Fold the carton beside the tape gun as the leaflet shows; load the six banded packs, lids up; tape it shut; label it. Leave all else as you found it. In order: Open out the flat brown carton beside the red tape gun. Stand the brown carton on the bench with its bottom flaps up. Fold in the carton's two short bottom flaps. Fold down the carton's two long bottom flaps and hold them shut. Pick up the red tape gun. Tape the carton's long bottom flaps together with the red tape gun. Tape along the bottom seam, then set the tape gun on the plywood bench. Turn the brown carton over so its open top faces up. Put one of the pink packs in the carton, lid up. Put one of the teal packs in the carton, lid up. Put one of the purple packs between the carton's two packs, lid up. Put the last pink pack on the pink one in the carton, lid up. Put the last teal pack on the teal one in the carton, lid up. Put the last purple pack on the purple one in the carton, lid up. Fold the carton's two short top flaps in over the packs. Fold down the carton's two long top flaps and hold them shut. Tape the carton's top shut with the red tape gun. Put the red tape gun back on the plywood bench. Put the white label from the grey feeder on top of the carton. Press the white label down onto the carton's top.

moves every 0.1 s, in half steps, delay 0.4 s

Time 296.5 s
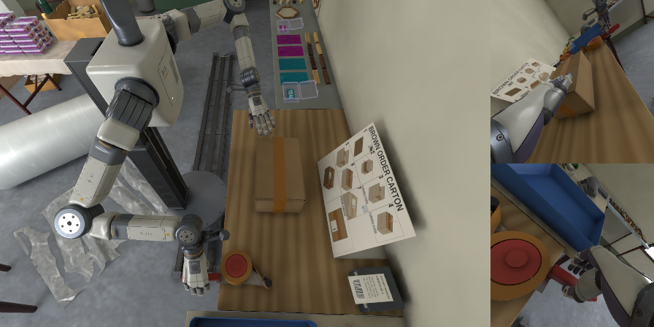C555 R456719284500600500507500400027t515526625i521568625m504568625r488568622l472570609e372660317 L505700438507596473475528593030t556396574i527356597m505346602r482355597l460377585e480618542

Rt501516495i500493498m500497498r500496500l500496500
Rt501516495m500496498r500497499
Rt501513496r500496499
Rr500496498
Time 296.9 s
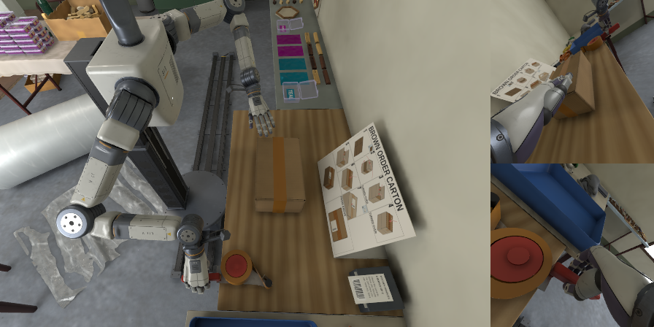C555 R456719285500600500506500400021t515529624i521565625m504564625r488563622l472565609e372660317 L505700438507596473475528593030t556396574i527356597m505346602r482355597l460377585e480618542

Rt501512496m500497499
R504500499i500494498r500497499
R518498497t501511497
R538498493500498500500r500498499e534504479
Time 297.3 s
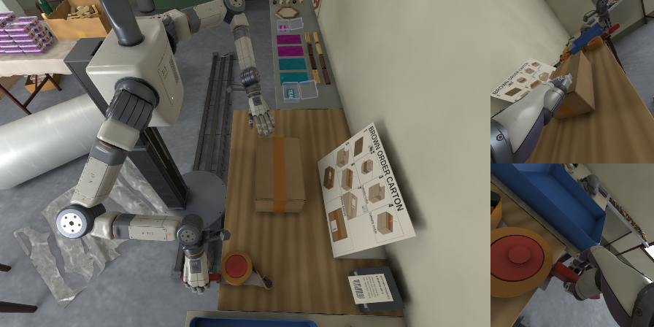C555 R456720285500600500506500400018t515531624i521564625m504564625r488563622l472563610e372660317 L505700438507596473475528593030t556396574i527356597m505346602r482355597l460377585e480618542

R567498488500496500500e560508470
R587500484500496500500t500513496e578510466
R599500483500494500500e590512467
R599500483500494500500e592512472
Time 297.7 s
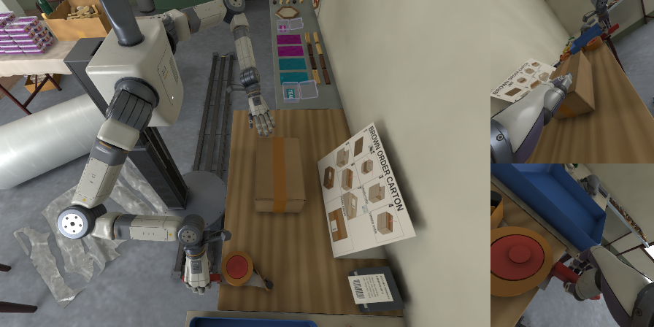C555 R459719284500600500507500400018t516531624i521563625m504564625r487563622l472562610e374661315 L505700438508596473475528593030t556396574i527356597m505346602r482355597l460377585e480618542

R597498481e592512479
R595498482499496498500e588510486
R579498485499496498500
R558498491
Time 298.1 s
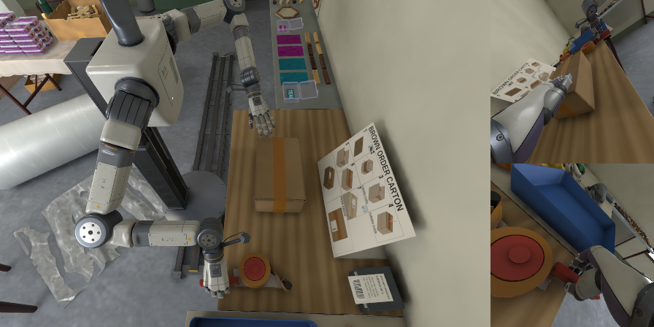C555 R476720281500600500510500401018t515531624i521563625m504564625r487563621l472562610e390663309 L505700438507596473475528593030t556396574i527356597m505346602r482355597l460377585e480618542

R530500495500498500500
hold
R500500500
hold
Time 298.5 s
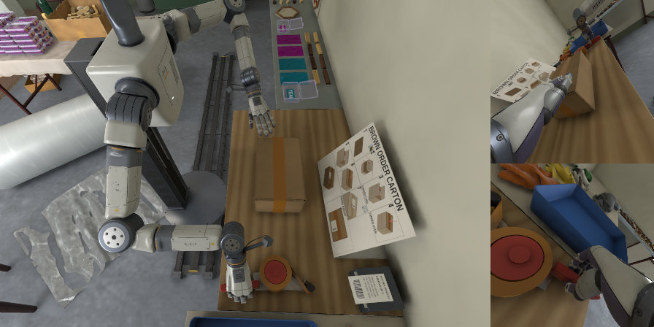C555 R491720278500600500513500401018t515531624i521563625m504564625r487563621l472562610e403664307 L505700438507596473475528593030t556396574i527356597m505346602r482355597l460377585e480618542

hold
hold
hold
R501498502
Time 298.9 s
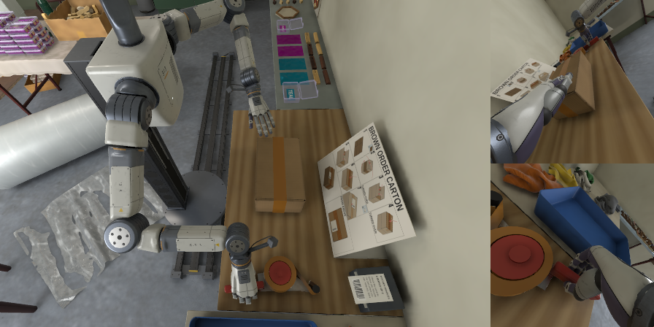C555 R493720278500600500513500401018t515531624i521564625m504564625r487563621l472562610e406665307 L505700438507596473475528593030t556396574i527356597m505346602r482355597l460377585e480618542

hold
R501498502
Rr501498500l500499500
Ri499493498
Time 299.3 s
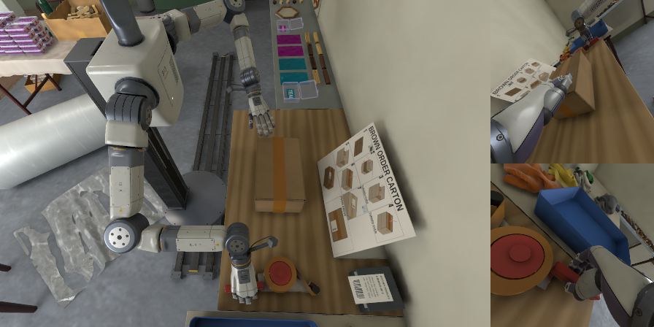C555 R493720278500600500513500401018t515531624i521564625m504564625r487563621l472562610e406665307 L505700438507596473475528593030t556396574i527356597m505346602r482355597l460377585e480618542

hold
Rt500506498i500497499m500499499r500499500
Rt499500500i501500500m500500501r499500500l500501500
Rt500498500i501502500m500502500r499502500l500503500
Rt500496500i500504500m500504500r500504500l500505500
Rr500504500
Rt500497500r500504500l500504500
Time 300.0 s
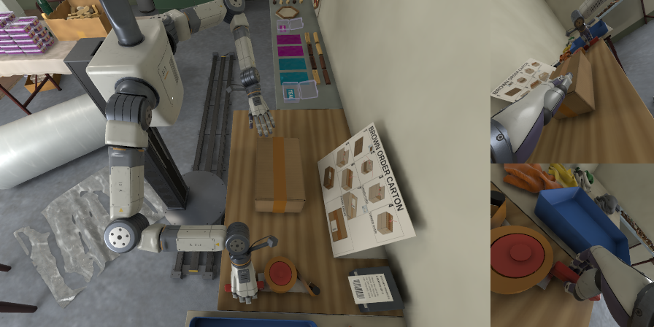C555 R493719278500600500513500401019t516530624i521564625m504564625r488563622l472562610e406665307 L505700438507596473475528593030t556396574i527356597m505346602r482355597l460377585e480618542

Rt500498500m500502500r500504500l500507500
Rt500498500l500505500
Ri500501500
hold
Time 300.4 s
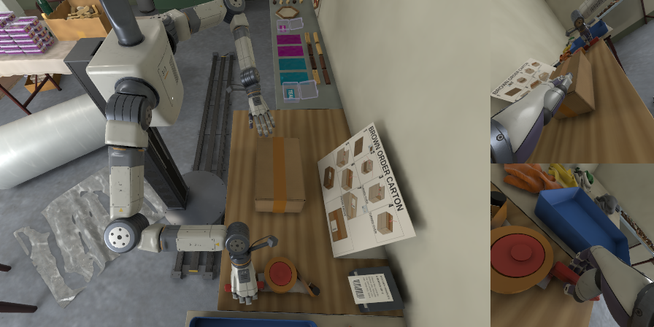C555 R493719278500600500513500401026t515527624i521568625m504568625r487567622l472567610e406665307 L505700438507596473475528593030t556396574i527356597m505346602r482355597l460377585e480618542

R500484500
R500456500
R500432500
R500422500
R522440496498494492500
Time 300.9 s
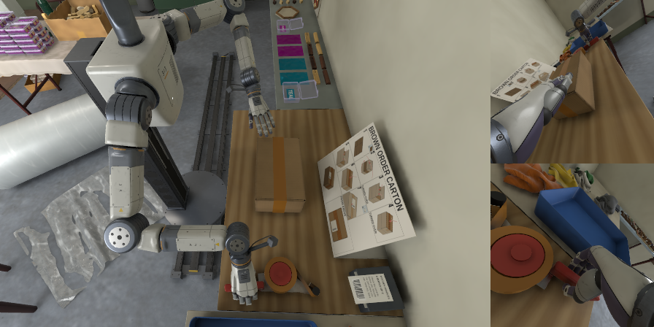C555 R493719278500600500513500401029t515525624i521569625m504569625r487570622l472572610e406665307 L505700438507596473475528593030t556396574i527356597m505346602r482355597l460377585e480618542

R560474484496482478500e511494495
R595500476493472464500e518508503
R609512474491468457500e520518511
R610510477488468453500e520526517
